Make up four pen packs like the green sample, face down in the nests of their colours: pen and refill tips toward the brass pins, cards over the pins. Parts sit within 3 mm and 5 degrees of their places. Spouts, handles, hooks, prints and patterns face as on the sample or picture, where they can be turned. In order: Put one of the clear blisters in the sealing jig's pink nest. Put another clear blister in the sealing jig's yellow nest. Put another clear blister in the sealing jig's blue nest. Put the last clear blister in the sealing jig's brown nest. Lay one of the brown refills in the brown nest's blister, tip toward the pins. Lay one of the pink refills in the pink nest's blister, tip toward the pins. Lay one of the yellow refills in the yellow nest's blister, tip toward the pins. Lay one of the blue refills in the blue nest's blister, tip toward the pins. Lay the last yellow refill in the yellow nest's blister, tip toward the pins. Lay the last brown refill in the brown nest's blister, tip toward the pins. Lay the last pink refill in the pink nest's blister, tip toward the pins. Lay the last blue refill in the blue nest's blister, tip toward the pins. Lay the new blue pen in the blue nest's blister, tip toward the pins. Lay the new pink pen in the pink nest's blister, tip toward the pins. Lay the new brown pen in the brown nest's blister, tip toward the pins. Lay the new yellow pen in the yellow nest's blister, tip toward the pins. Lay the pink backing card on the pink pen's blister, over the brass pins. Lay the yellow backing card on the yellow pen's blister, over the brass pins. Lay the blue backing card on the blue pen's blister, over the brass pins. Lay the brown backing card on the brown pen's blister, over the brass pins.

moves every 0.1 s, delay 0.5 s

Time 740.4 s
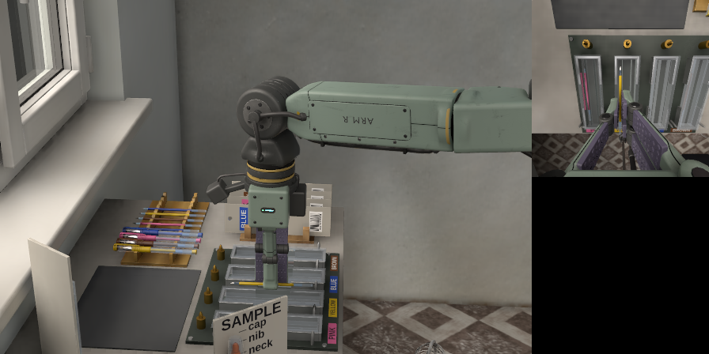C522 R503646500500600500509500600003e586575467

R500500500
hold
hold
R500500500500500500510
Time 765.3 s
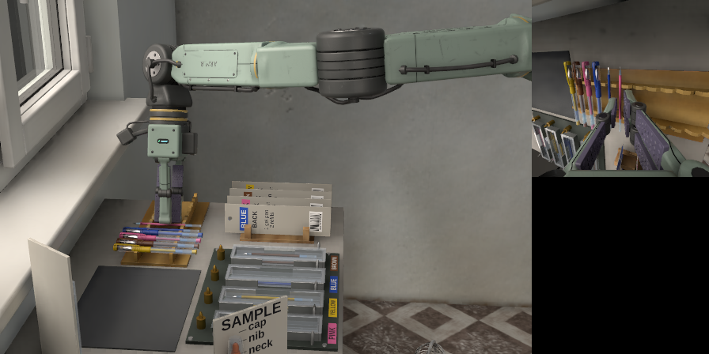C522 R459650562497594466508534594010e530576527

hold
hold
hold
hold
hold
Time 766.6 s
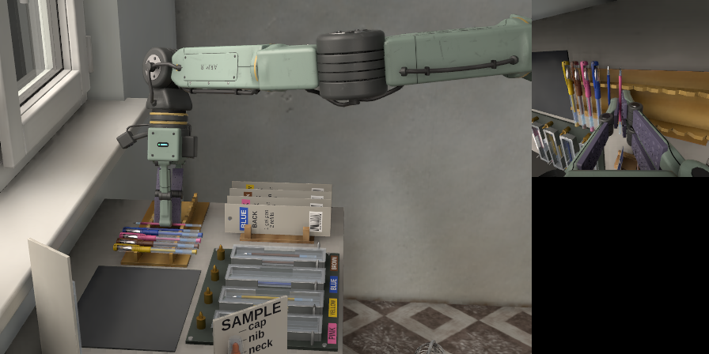C522 R459651561497594466508534594003e531576527

R528492454506500498500e532497448
R528498452507500498500
R530501451507499498500
R529500452507499499500
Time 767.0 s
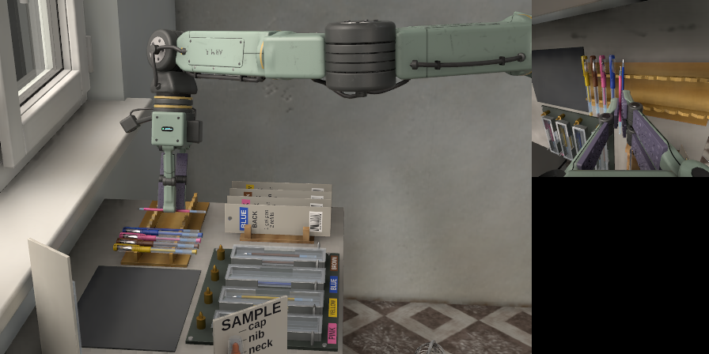C522 R463641556496595469508532595003e534571518

R529500453506500499500
R529500452507500499500
R529500453507500499500
R528501453507500499500
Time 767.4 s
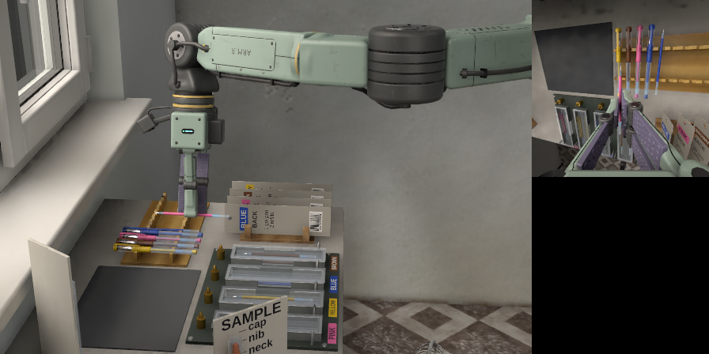C522 R474636537497597477509523597003e546569496

R528501453506500499500
R526506455506500499500
R522513464505500499500
R516521475503500499500
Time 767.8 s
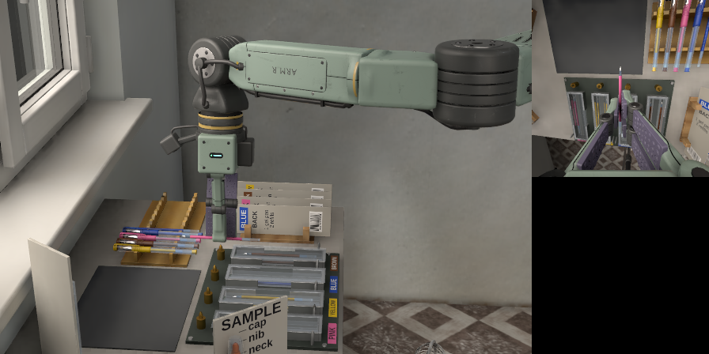C522 R486636517498599487509513599003e564569479

R509526485
R503524493e504515499
R501519498500500500500
R500511500
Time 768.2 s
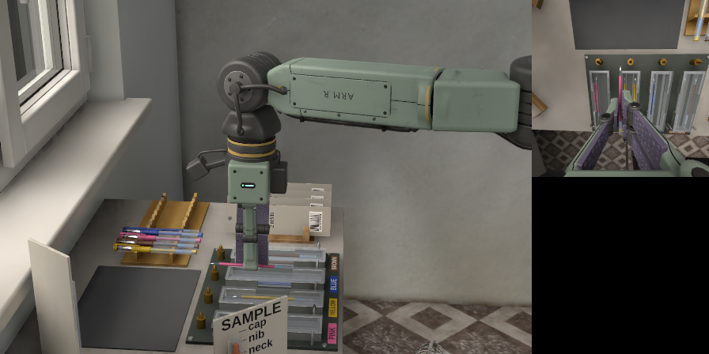C522 R497637497499600497509503600003e582571468

hold
R500501500
hold
hold
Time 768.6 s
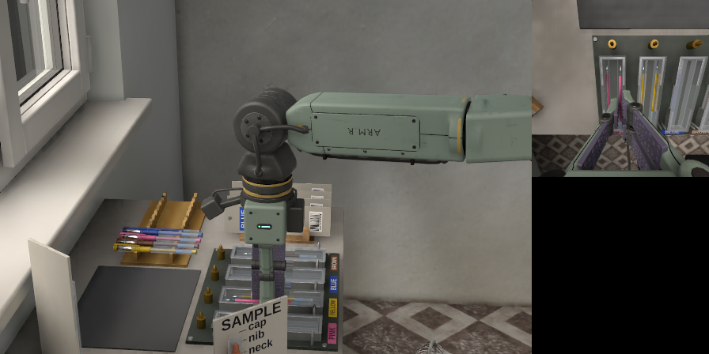C522 R502647490500600500509500600003e588577466

hold
R500500500500500500510
R500500500500500500504
R500497501
R499491502
R495487509498500500500
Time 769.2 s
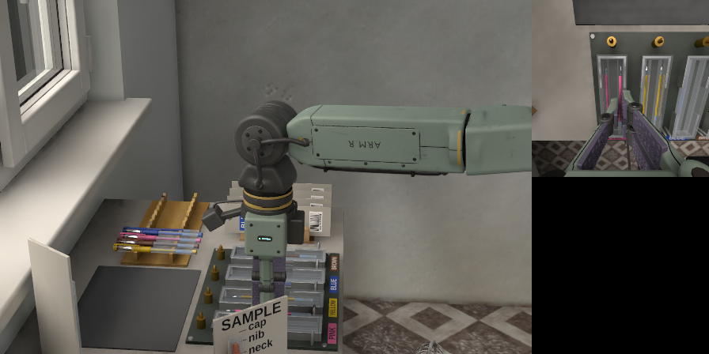C522 R502649490500600500509500600003e588579466

R487487520495500500500
R480491532492500501500
R475496540490500501500
R473499546489500501500
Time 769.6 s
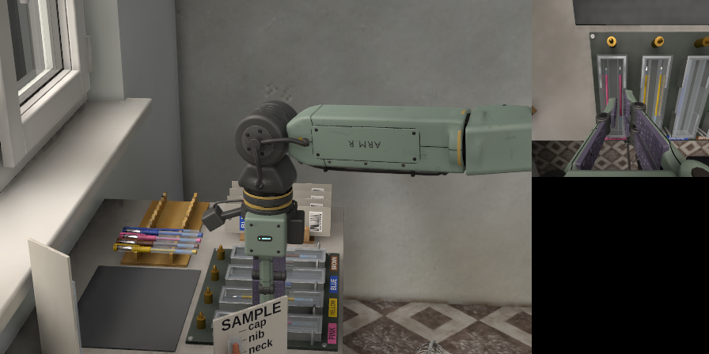C522 R502649490500600500509500600010e588579466

R472500546488500501500
R471500547488500501500
R471500547489500501500
R472500545489500501500
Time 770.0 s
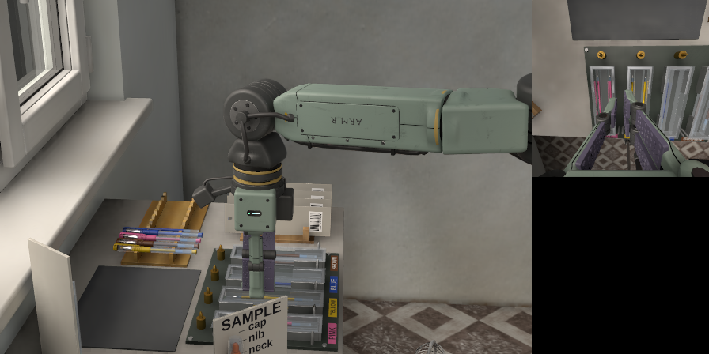C522 R497644497499600493509507599010e581575469

R472499546489500501500
R472500546489500501500
R472500548489500502500e462505557
R473501545489500502500
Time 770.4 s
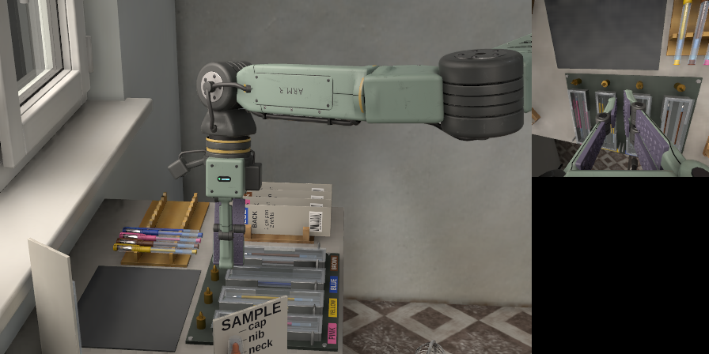C522 R485644517498597477508523597010e561571481

R473502545490501501500
R476504538492501501500
R481505530494501501500
R487506518497500501500
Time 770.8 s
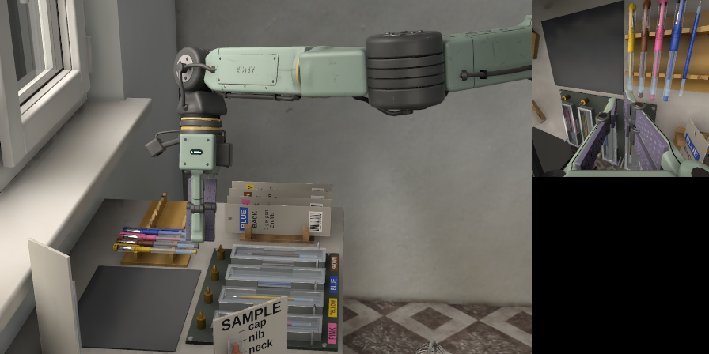C522 R474644536497592461508539592010e542570502

R493508507499500501500
R497508499
hold
R499501499
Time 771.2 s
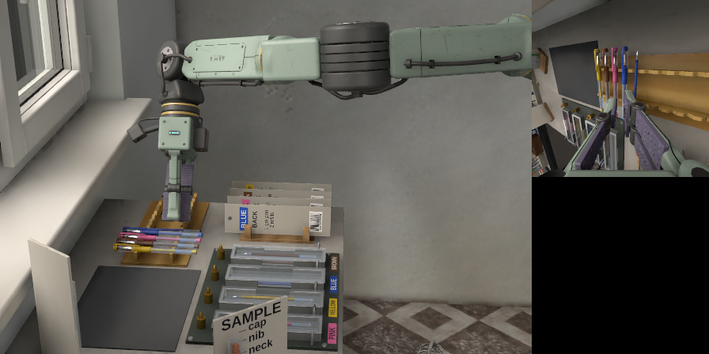C522 R463645555496586449508552585010e531573527

hold
R500500500
hold
hold
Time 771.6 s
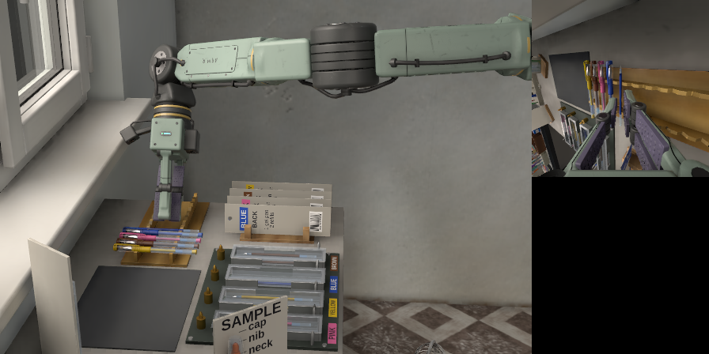C522 R459648559496584446507554584010e529576535

R500500500
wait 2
R500504498499500500500
R500507496
R500509495
R499507495
R500504497
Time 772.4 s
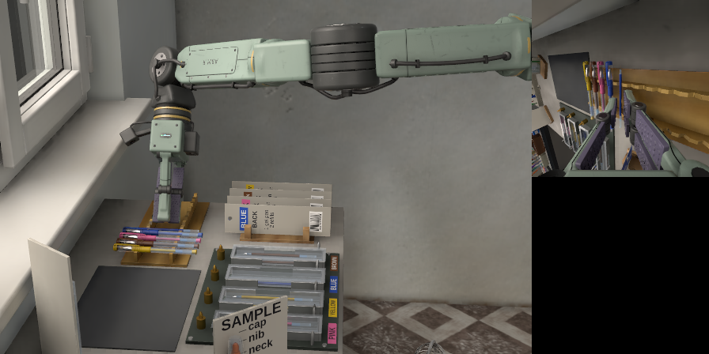C522 R459648559495584446507554584010e529576535

R500502499
hold
R500500500500500500490
hold
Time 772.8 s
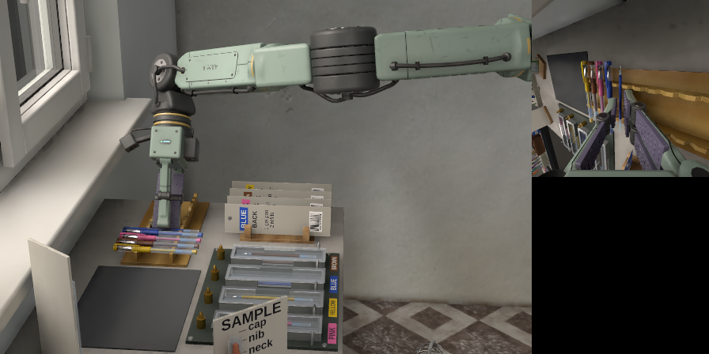C522 R459651558495584445507555583010e529577535

hold
hold
hold
hold
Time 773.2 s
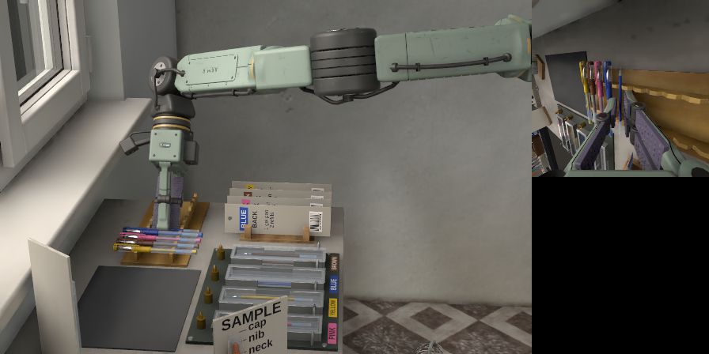C522 R459651557495584445507555583010e529578534

hold
hold
R500499500
R500494501
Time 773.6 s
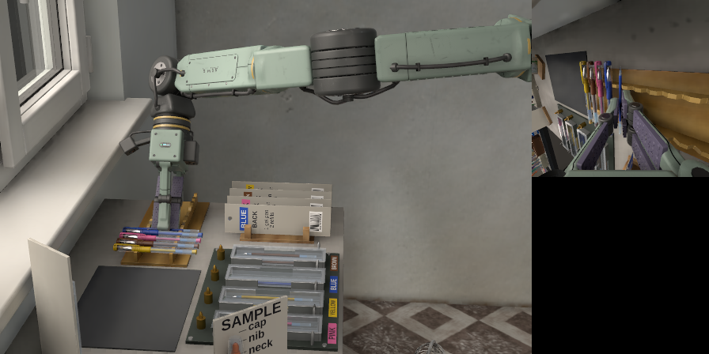C522 R459651557495584445507555583003e529578534

R502486500501500500500
R508475495503500499500
R515468488506500499500
R525470480509499499500
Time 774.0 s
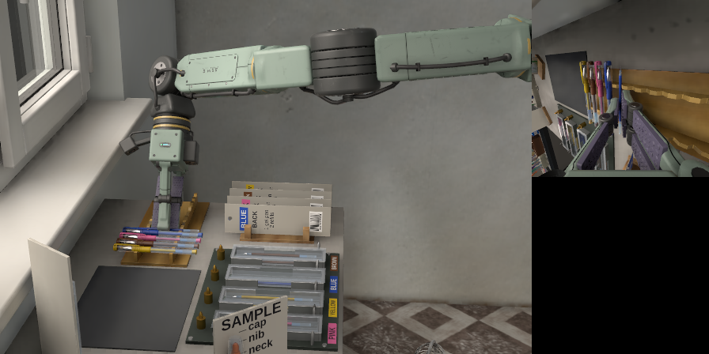C522 R459651557495584445507555583003e529578534

R534477473512499499500
R540489469514500498500
R543497467516500497500e539502435
R544501466516499497500e545510437
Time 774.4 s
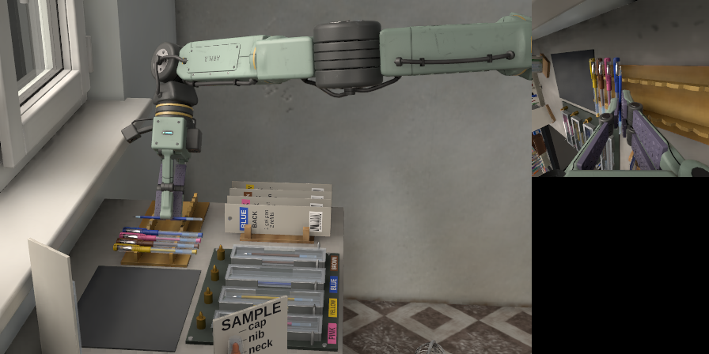C522 R461644556495585448508553585003e529574531

R545501466516499498500e552511440
R544501467516500498500
R543503468516500498500
R537509472514500498500
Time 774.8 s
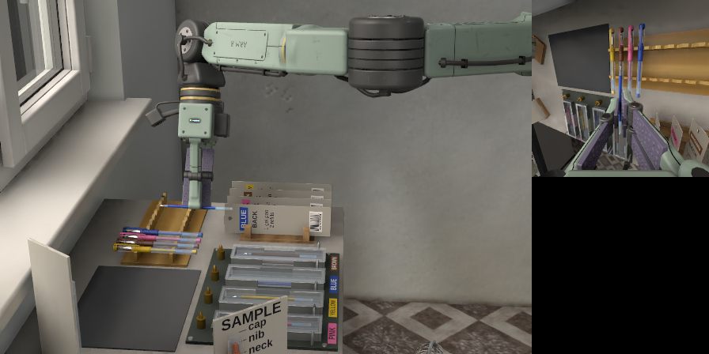C522 R475636545496593463508537593003e539567507

R530519477511500498500
R519525486507500499500
R509526493
R503522498501500500500
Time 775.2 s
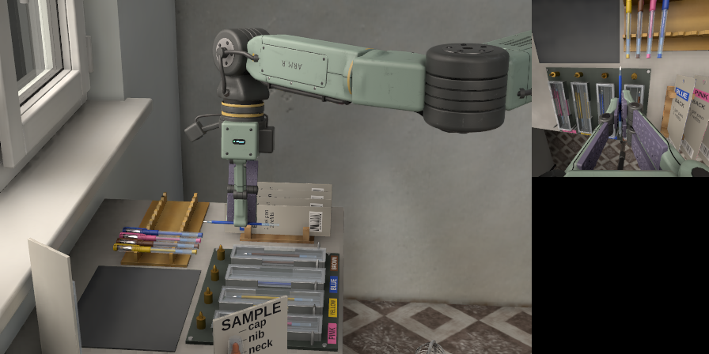C522 R494636531498599485509515599003e559571482

R501514499
R500507500
R500503500
hold
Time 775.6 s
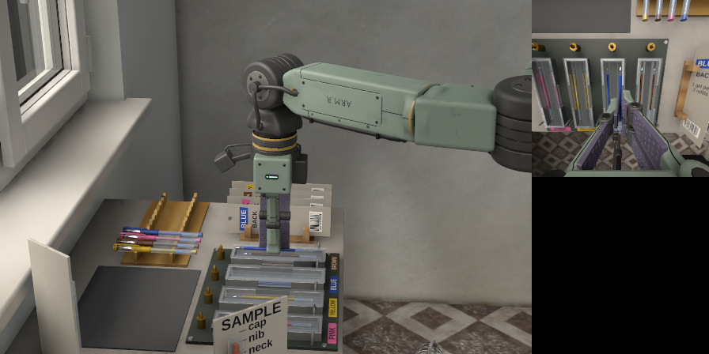C522 R504644523500600500509500600003e577578471

hold
hold
R500500500500500500510
R500500500500500500504
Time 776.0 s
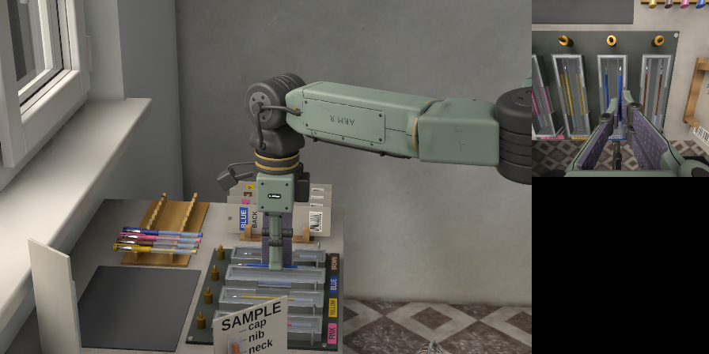C522 R505649522500600500509500600003e579581470

R500496500
R500490500
R499480501499500500504
R497470503498500500500
R492471509494500500500
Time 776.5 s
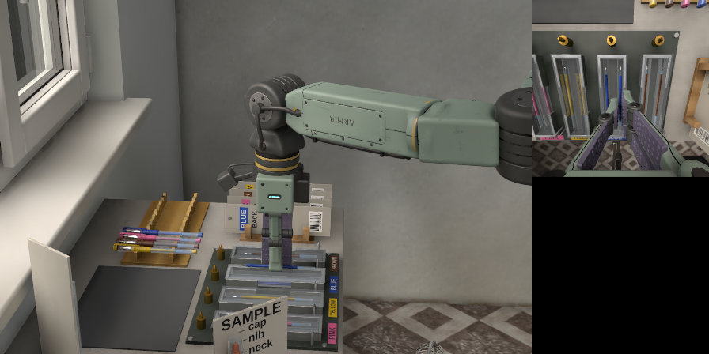C522 R505650522500600500509500600006e578581470

R485482515489500501500
R479493522485500501500e460486524
R476497526483500501500
R475499528481500502500
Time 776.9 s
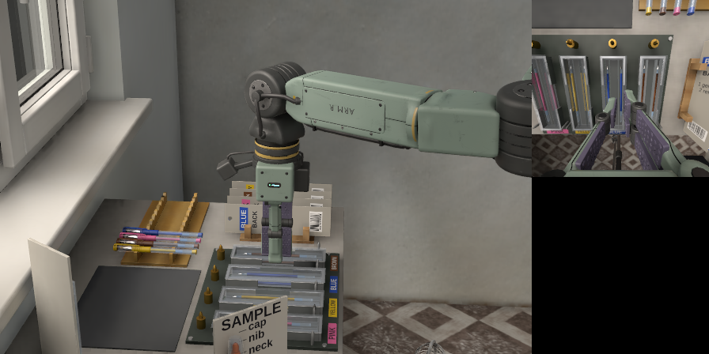C522 R504644523500600499509501600013e578579470

R473499528480500502500
R474500528480500502500e455484551
R474500528481500502500e457481559
R474503529481500502500e462481564
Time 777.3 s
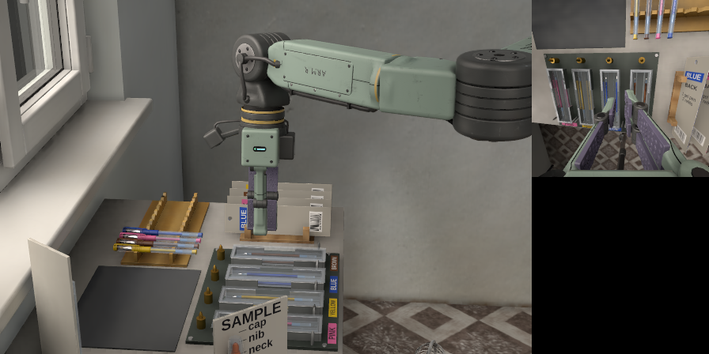C522 R498637530498598483508517598014e567571477

R472509530481500503500e465489571
R474516528483500502500e472506565
R478522523487500502500
R485524513491501501500
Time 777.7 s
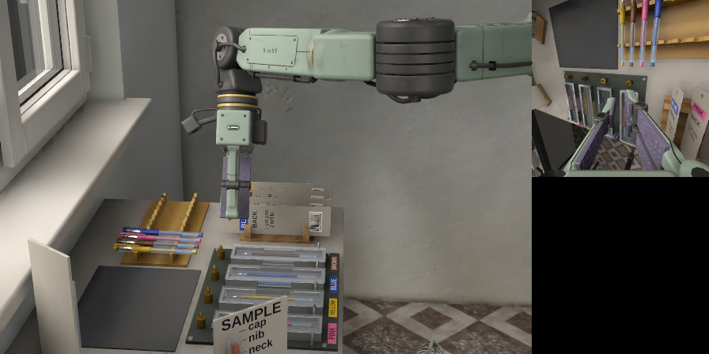C522 R487637542496589455507545589014e547565496

R491519503
R497511497
R499505497
R500502499500500500500
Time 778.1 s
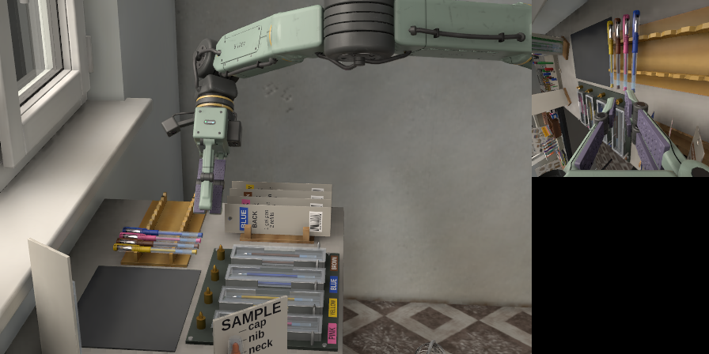C522 R476641553495575434505566575014e532562524

hold
hold
hold
hold
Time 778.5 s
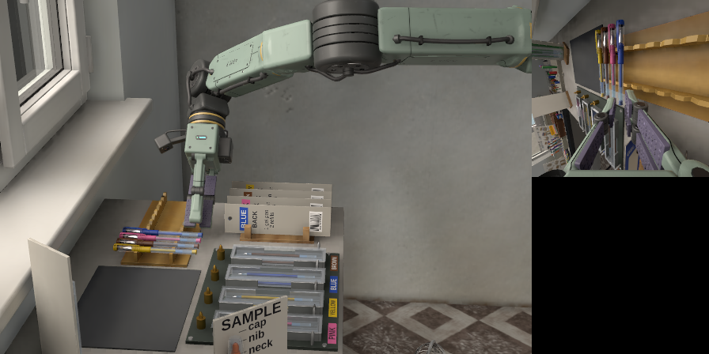C522 R473648555493571430505571571014e529568534

hold
R500503497
R500506494500500501500
R500508492
R499506493
R500504496
R500502498
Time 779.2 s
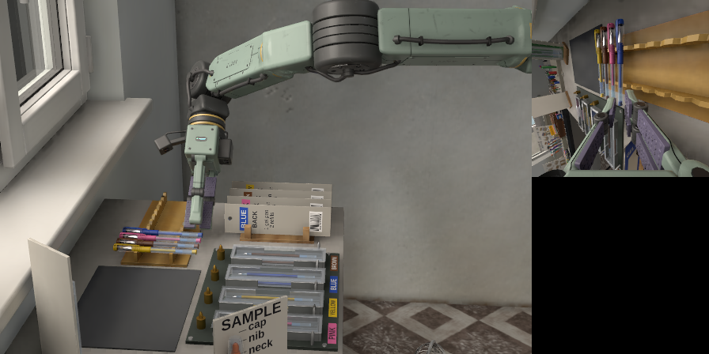C522 R473648555493571430505571571014e529569534

hold
R500500500500500500494
hold
hold
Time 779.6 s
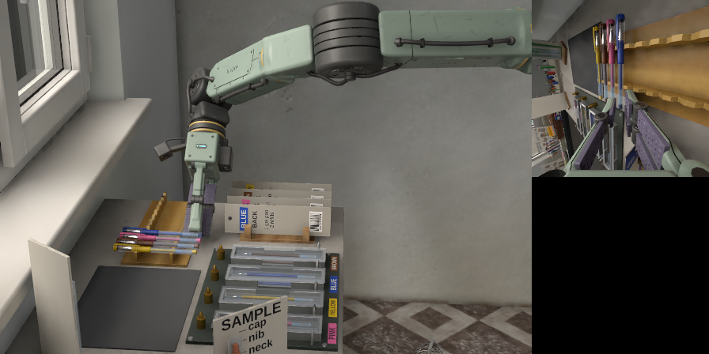C522 R472650552493571430505571571014e529570532

hold
R500500500500500500497
hold
R500499500
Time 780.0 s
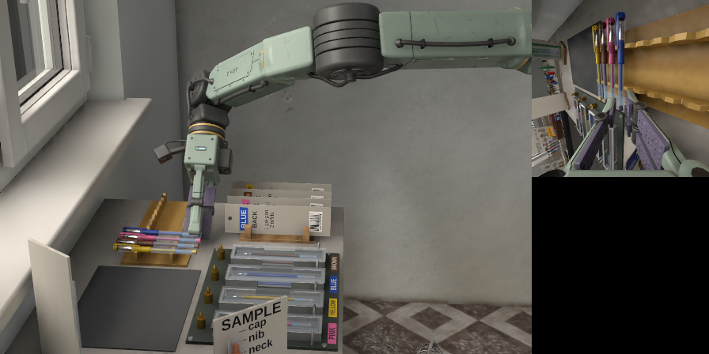C522 R472651552493571430505571570013e529570532

R501494500
R503488500501500500500
R510484494505500499500
R518482486510500499500
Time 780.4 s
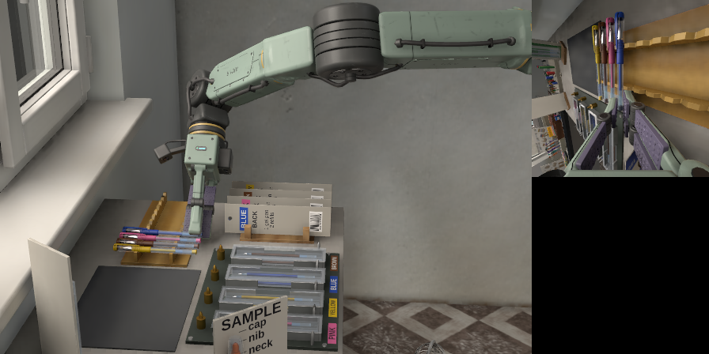C522 R472651552493571430505571571008e529570532

R528487478514500499500
R534492474517500498500
R538498472518500497500
R539500471519499498500
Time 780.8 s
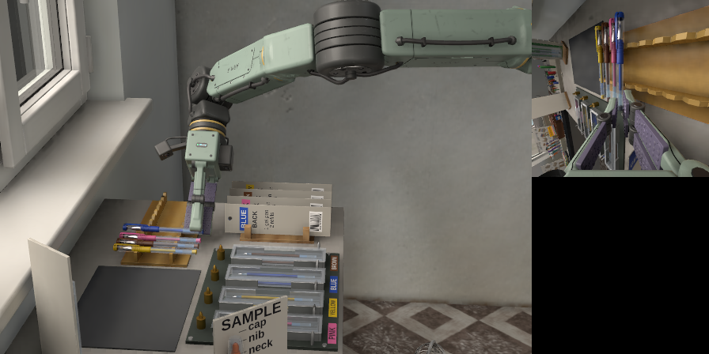C522 R473649552493571430505570571007e530568531

R539501471519499498500e550499438
R538501472519500497500e553505444
R538501472519500497500
R538501471519500498500
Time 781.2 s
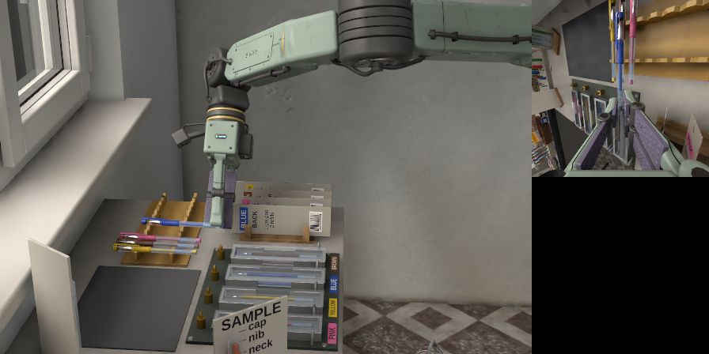C522 R483643544494583444506556582007e538560511

R535501475517500498500
R530501479515500498500
R523504483512500498500
R516507488508500499500
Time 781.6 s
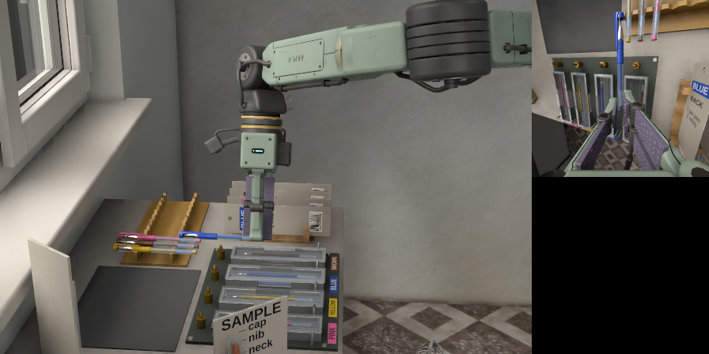C522 R499643532496595468508532594007e557559486

R508509494504500499500
R503510498
R499507500
hold
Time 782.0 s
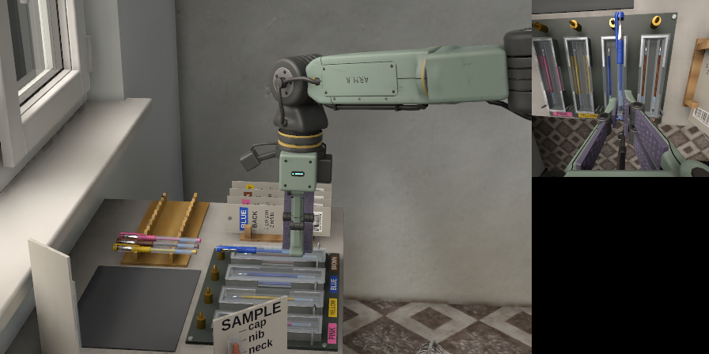C522 R514643522499600492509508599007e582562469

R500501500
hold
hold
hold
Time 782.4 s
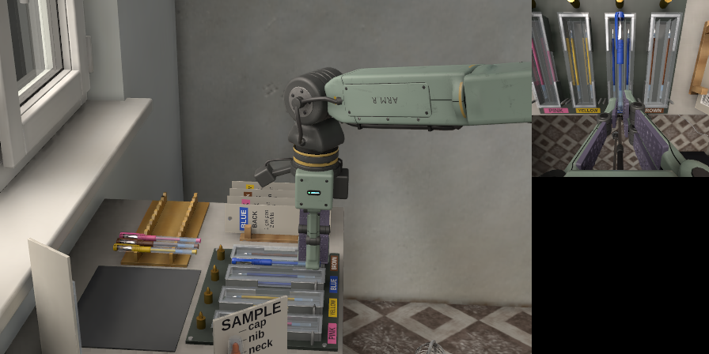C522 R518647518500600500509500600007e590566466

hold
R499501500499500496500
R499501500499500493500
R498502500499500492500
R498502500499500493500
R498502500500500495500
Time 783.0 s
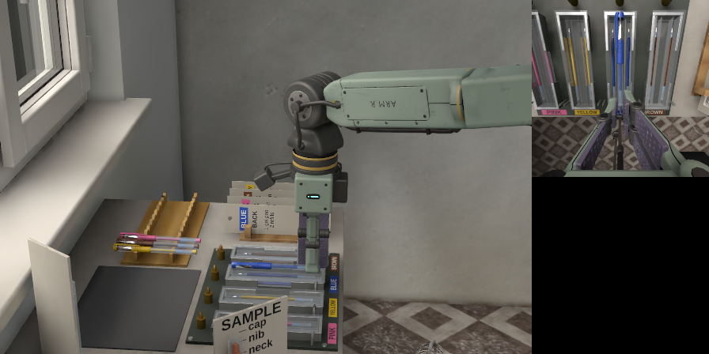C522 R518648518500600500509500600007e589566466

R499501500500500497500
hold
R500500500500500499506
R500500500500500500500
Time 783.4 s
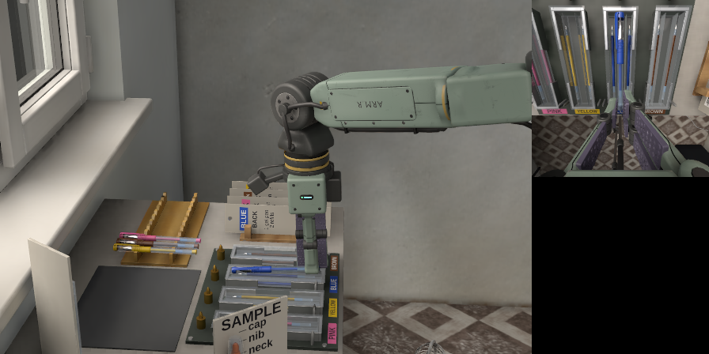C522 R518648518508600499509500600007e585566468

hold
hold
hold
hold
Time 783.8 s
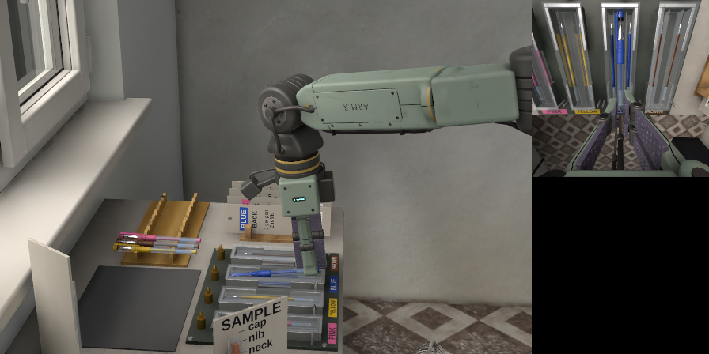C522 R517649518513599499509500600007e581566469

R499494500
R498489502499500500500
R492488506495500501500
R484491512492501502500
R476495518488501503500
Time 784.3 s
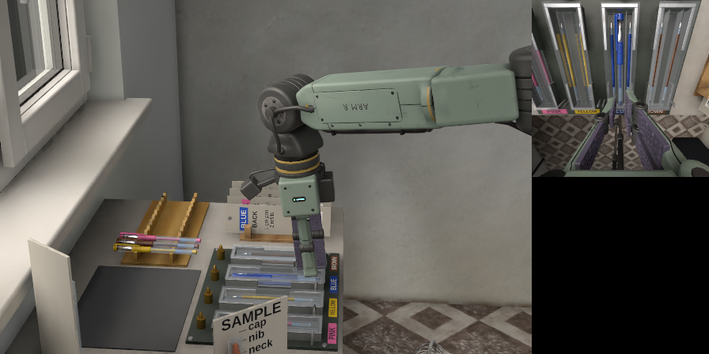C522 R517649518513599499509500600013e581566469

R471498521484501504500
R467499525482501505500
R466499525482501505500
R466499525483501505500e454499544
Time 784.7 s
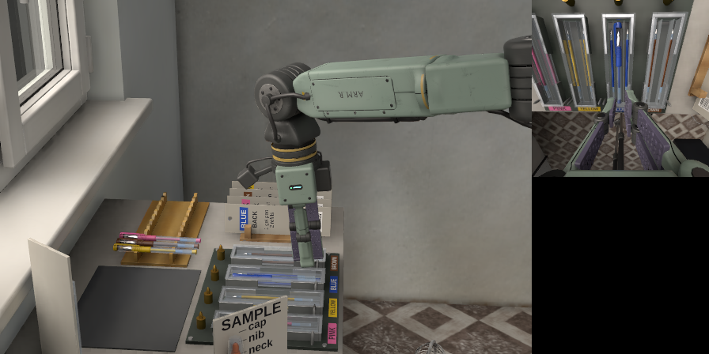C522 R515645520512599494509505600013e580564470

R466499526482501505500
R466500526482501505500
R466500525483502505500
R465501526483502505500
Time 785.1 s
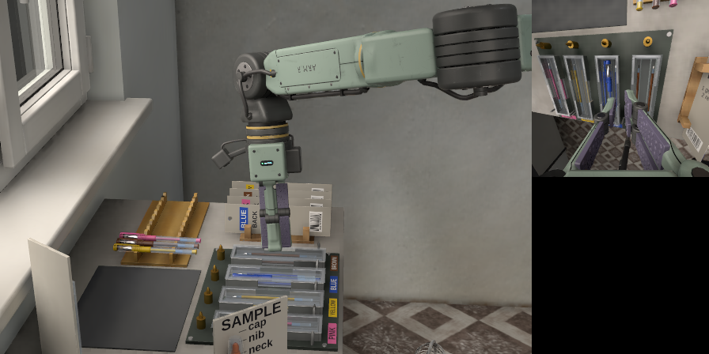C522 R503644529506596472509527596013e562559482

R466503525484501505500
R471506522487501504500
R477508515490501503500
R485509505
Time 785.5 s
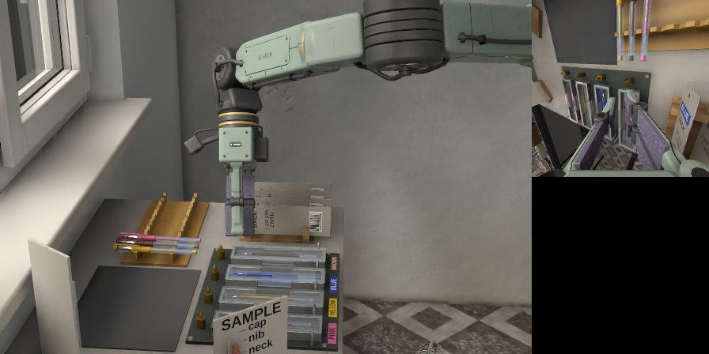C522 R488644540500586449508551586013e543559502

R493508498498501501500
R498505496
hold
hold
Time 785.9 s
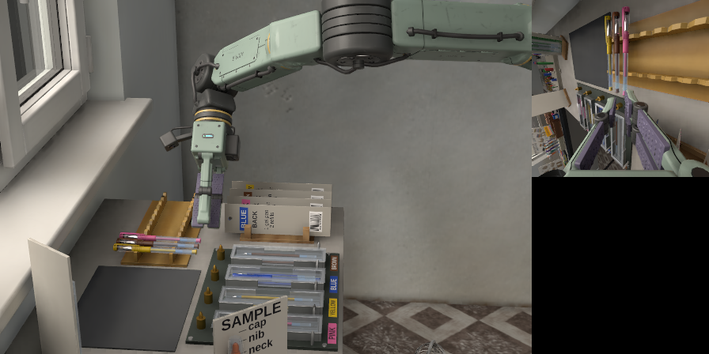C522 R475645550494573432505568573013e532563525

hold
hold
hold
hold
